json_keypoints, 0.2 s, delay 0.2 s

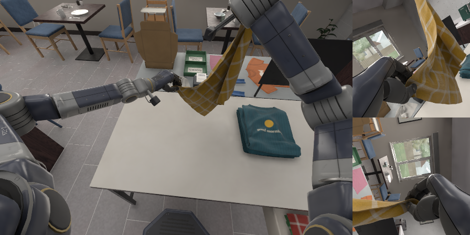R 662 -174 1409, 52 -57 -63, 85 33 41, 0, tips 16 46 122, 22 56 125, 4 54 124, -13 51 121, -28 53 109. L 624 49 1140, 39 -47 -80, -63 50 -60, 0, tips 17 -47 121, 22 -59 125, 4 -55 123, -12 -53 121, -28 -55 109. Base. Head 5 52. Camera 110 7 1585, 61 5 -79, 9 -100 0
{"right": {"points": [598.9, -105.7, 1484.6, 653.2, -177.4, 1404.6, 670.3, -170.8, 1412.7], "thumb": [15.7, 45.7, 121.5], "index": [21.6, 56.5, 125.1], "middle": [4.1, 54.3, 124.3], "ring": [-12.6, 50.7, 121.4], "little": [-27.6, 53.2, 109.4]}, "left": {"points": [577.1, 104.7, 1235.4, 617.2, 53.9, 1133.9, 629.8, 43.9, 1145.8], "thumb": [16.8, -46.8, 121.0], "index": [21.5, -59.3, 125.3], "middle": [4.3, -54.7, 123.5], "ring": [-12.4, -53.3, 121.5], "little": [-27.8, -55.5, 108.7]}, "base": [0.0, 0.0, 0.000], "head": [0.087, 0.907]}

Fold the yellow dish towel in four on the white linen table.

{"right": {"points": [599.4, -108.8, 1484.8, 653.3, -179.0, 1403.1, 670.4, -172.5, 1411.2], "thumb": [17.6, 58.2, 115.7], "index": [20.4, 46.1, 120.9], "middle": [4.5, 50.0, 122.3], "ring": [-12.7, 50.7, 121.4], "little": [-27.4, 54.0, 109.4]}, "left": {"points": [579.1, 105.0, 1241.1, 617.2, 57.2, 1137.3, 629.9, 46.8, 1148.7], "thumb": [17.2, -57.2, 116.4], "index": [20.0, -48.2, 121.0], "middle": [4.6, -52.7, 122.8], "little": [-27.7, -55.9, 108.7]}}
